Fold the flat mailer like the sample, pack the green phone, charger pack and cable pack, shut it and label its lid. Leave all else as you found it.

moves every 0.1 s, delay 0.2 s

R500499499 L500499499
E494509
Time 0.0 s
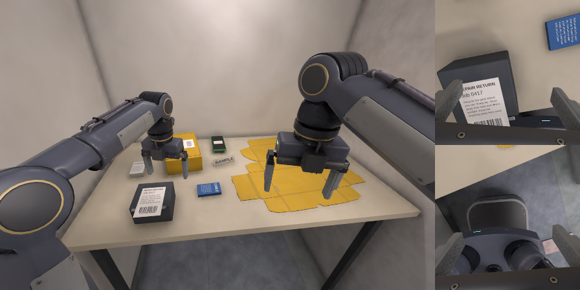C531 R539570317500600500599500483110e572539252 L456594359500600500599500483110e434543284 E510531

R500500499 E480531
E465553
E460561
E469547
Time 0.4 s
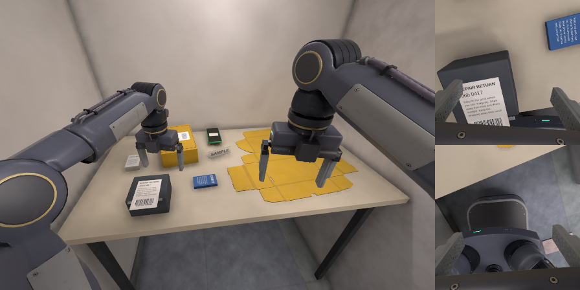C535 R535568319500600500599500488110e570538256 L450592358500600500599500488110e431541282 E507535

hold
hold
hold
hold
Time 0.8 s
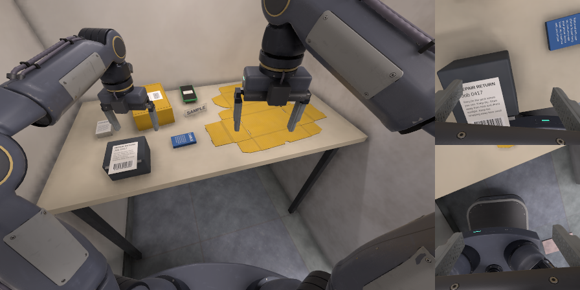C546 R523563325500600500600500500110e566533267 L434588353500600500600500500110e425537276 E500546

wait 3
R500497499 L500497499
R500491499e500492500 L500491499e500492500
R500484499e500484500 L501484499e500484500
R501479499e500479500 L501479499e500479501
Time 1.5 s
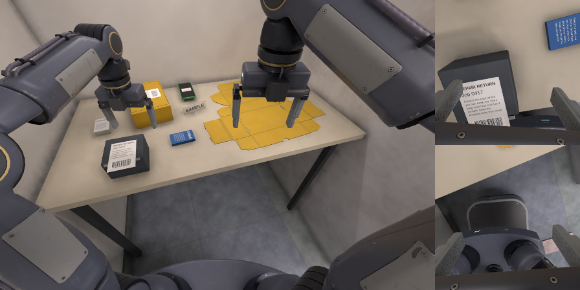C547 R522563325500600500600500501110e566533267 L433587353500600500600500501110e424537275 E500546

R501476499e499479501 L500475499e501480501
R500475499e499479501 L500475499e501480501
R500477499e499480501 L500477499e500480501
R500478499e500480501 L500479499e500480501
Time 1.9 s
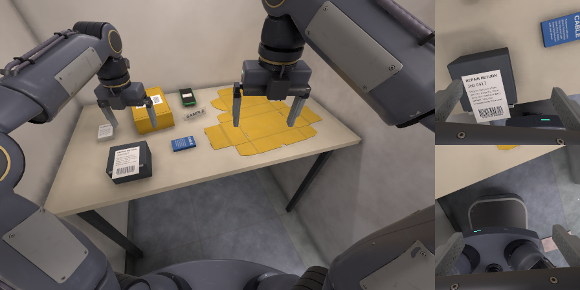C547 R522562325500600500600500501110e565534267 L433586353500600500600500501110e425538275 E500546

R500479499e500479500 L500479499e500479501
R501480498e500480500 L501480499e500480500
R501480498e500480500 L501480499e500480500
R500479499e500480501 L500479499e500480501
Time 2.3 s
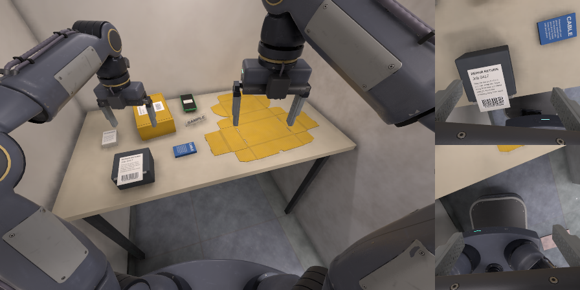C547 R522561325500600500600500501110e565534268 L433586353500600500600500501110e425538275 E500546

R500480499e500480501 L500479499e500480501
R500479499e500479500 L500479499e500479500
R501479499e500479500 L501479499e500479500
R500481499e501480499 L500481499e500480500
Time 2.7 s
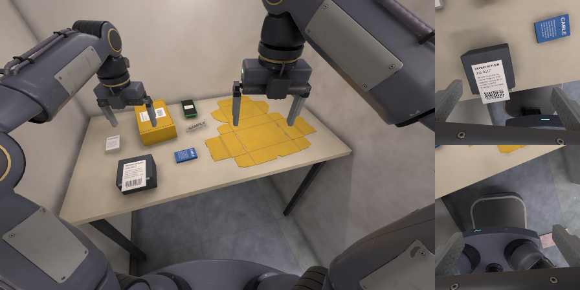C547 R522561325500600500600500501110e565534268 L434586353500600500600500501110e425538275 E500546

R500487499e502481498 L500487499e500481500
L500494499
hold
hold
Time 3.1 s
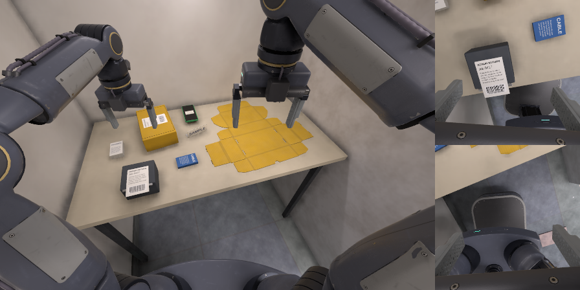C547 R522563325500600500600500501110e566534267 L434588353500600500600500501110e425537275 E500546

hold
hold
R513511514500500501460 L514504506500500499460
R526524530500500502460 L527510514500500499460
R532529536500500502460 L532513518500500499460
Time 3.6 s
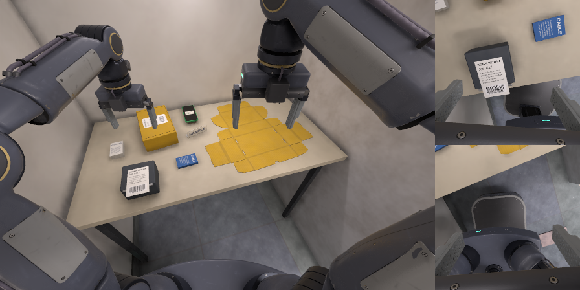C547 R522563325500600500600500501110e566533267 L433588353500600500600500501110e425537275 E500546

R532528535 L531512517501500498500
R531527534501500501460 L530511516501500498460
R530528535501500502460 L531512517500500498460
R531529536501500502470 L531513518500500498465
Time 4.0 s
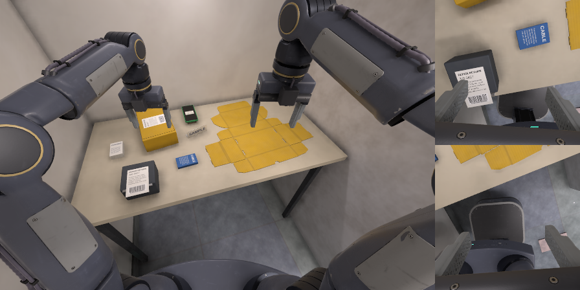C547 R534575340498600499600502501085e567534271 L446593360502600500600498501089e429539283 E500546

R530528535501500502500 L530512517500500498500
R529527534 L530511516501500498500
R530528535500500501500 L531512516501500498500
R531529536500500502500 L531513517500500498500
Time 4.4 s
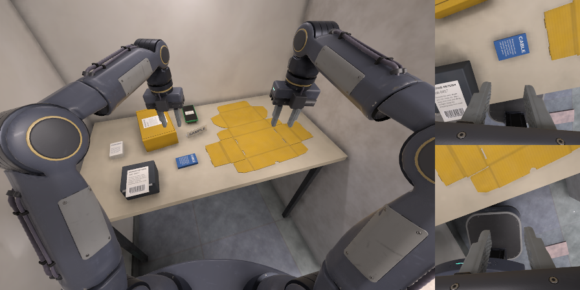C547 R548588356494600500600506501040e568537280 L459599368505600499600495501040e435543293 E500546

R530528535501500502500 L530512517500500498500
R530528534501500501500 L529512517500500498500
R527526532501500501500 L527511515501500498500
R517516520 L518507509
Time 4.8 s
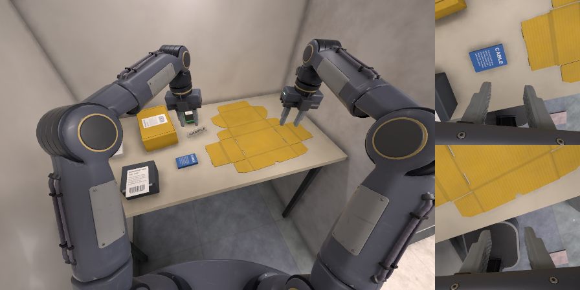C547 R561601372492600499600508501040e570545294 L473605376507600500600493501040e442548302 E500546

hold
hold
R498498498
hold
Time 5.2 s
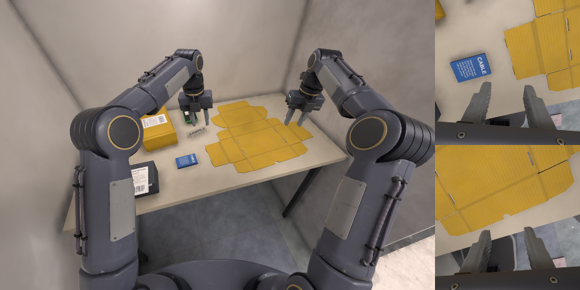C547 R569608381490600500600510501040e571552302 L480608380509600500600491501040e447552306 E500546

hold
hold
R499498498 L498499498
hold
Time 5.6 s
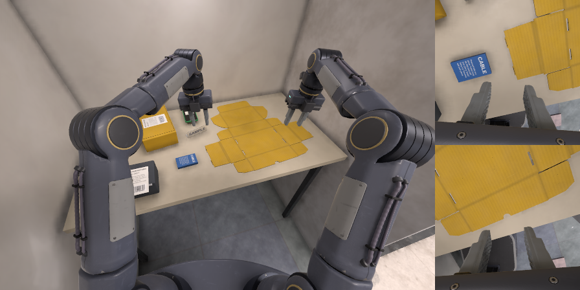C547 R569608381491600500600509501040e571552302 L480608381509600500600491501040e447552307 E500546

R499499499 L499499499
hold
R499499499
B501498502
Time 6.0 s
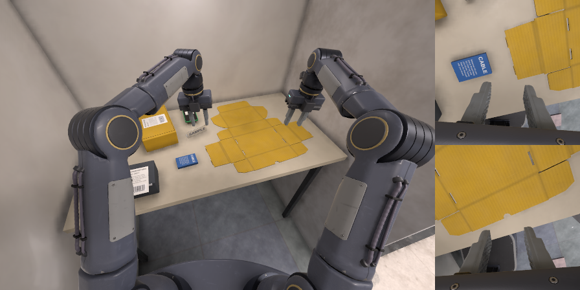C547 R569608381491600500600509501040e571552302 L480608380509600500600491501040e447552307 E500546

B504491506
B508480513
B512470520
B515461526
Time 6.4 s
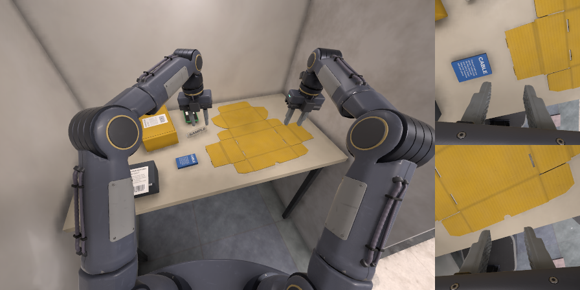C547 R569608381491600500600509501040e571552302 L480608381509600500600491501040e447552307 E500546

B518455530
B522449534
B524444538
B526440540
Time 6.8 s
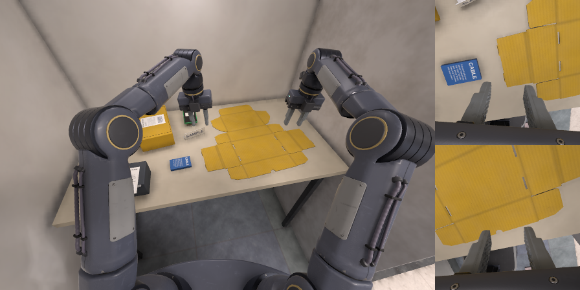C547 R569608381491600500600509501040e569552301 L480608381509600500600491501040e445552307 E500546

B526440540
B526440541
B524444539
B522446536
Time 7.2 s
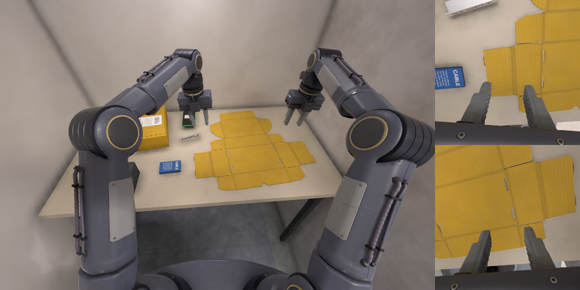C547 R568608381491600500600509501040e568552300 L480608381509600500600491501040e444552306 E500546

B519452532
B517459528
B514468522
B510476516
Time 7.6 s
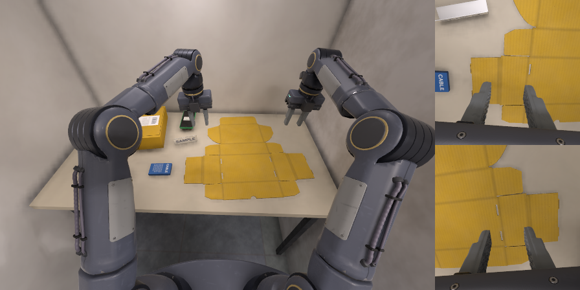C547 R568608381490600500600510501040e569552301 L480608380509600500600491501040e445552306 E500546

B505486509
hold
hold
hold
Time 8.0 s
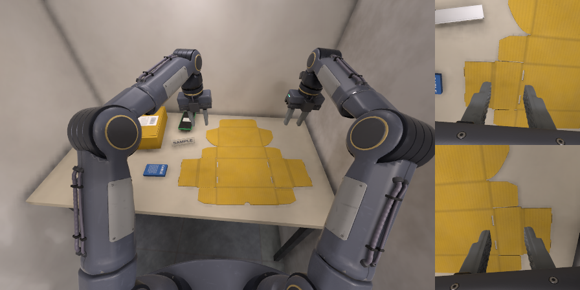C547 R568608381490600500600510501040e570552302 L480608380509600500600491501040e446552306 E500546

hold
hold
hold
hold
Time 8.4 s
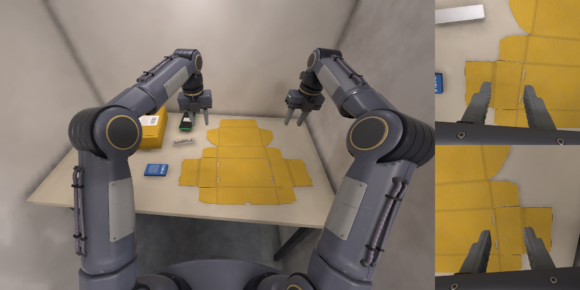C547 R568608381491600500600509501040e571552302 L480608380509600500600491501040e447552307 E500546

R499521502 L500519503
R500543506500501500500 L501539506
R500553507 L502547508500501500500
R499549506 L502543507
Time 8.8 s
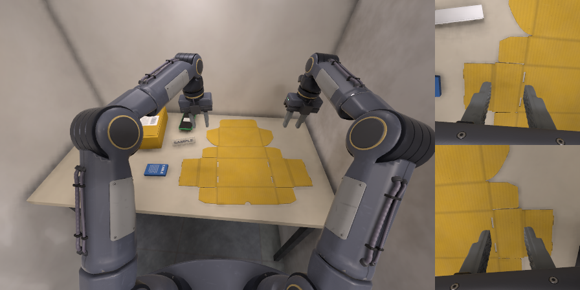C547 R568614382491600500600509501040e571553303 L480614382509600500600491501040e447553308 E500546

R499546502 L501542504
R498544500 L501541502
R498541500 L501538500
R498540499 L501537499
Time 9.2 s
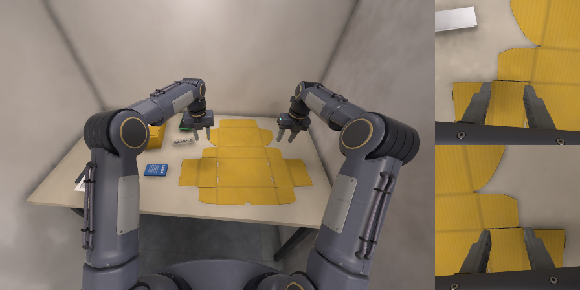C547 R568636384491600500600509500040e573558308 L481634384509600500600491500040e447558312 E500546

R498533499 L501533499
R497526499 L500530499
R495513499 L499522499
R492503499 L497514499
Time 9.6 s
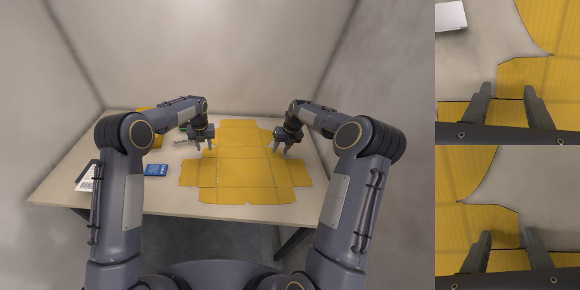C547 R568653384491600500600509500040e573563312 L482650384509600500600491500040e448563316 E500546

R489502499 L495506500
R486502499 L493501500
R485502499 L493499500
R484502499 L495496499
